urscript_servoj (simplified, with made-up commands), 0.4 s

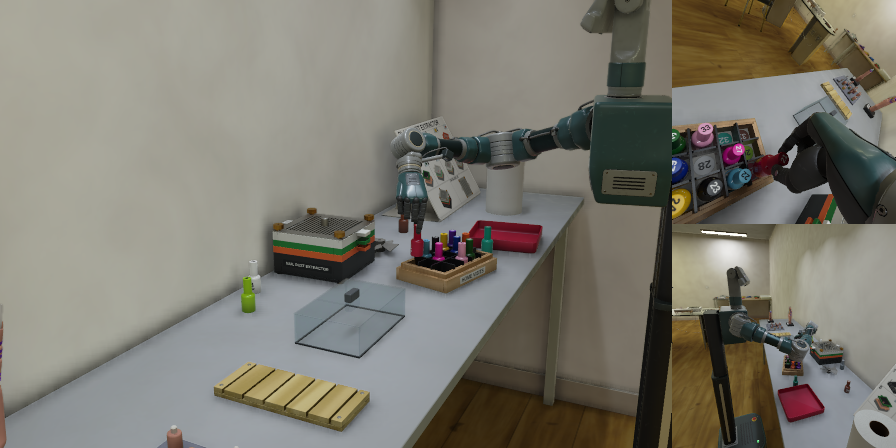R joints 67 31 -67 88 102 -80 -60, 505 4 1029, 0 1 -100, -37 93 0, 7, tips 15 31 124, 16 60 125, 7 45 62, -10 43 56, -22 42 50. Torso joints 788. Base. Camera 124 1592 1488, 34 -90 -27, -94 -35 -2
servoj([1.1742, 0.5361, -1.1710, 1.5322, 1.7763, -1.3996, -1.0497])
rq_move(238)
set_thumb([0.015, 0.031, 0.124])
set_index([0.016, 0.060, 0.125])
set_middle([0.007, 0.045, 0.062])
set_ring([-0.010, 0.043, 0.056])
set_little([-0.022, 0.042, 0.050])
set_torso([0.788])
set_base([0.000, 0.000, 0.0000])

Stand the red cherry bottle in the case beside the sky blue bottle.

servoj([1.1366, 0.5312, -1.1717, 1.4991, 1.7765, -1.3881, -1.1012])
rq_move(255)
set_thumb([0.016, 0.044, 0.120])
set_index([0.018, 0.048, 0.121])
set_base([0.000, 0.000, 0.0001])
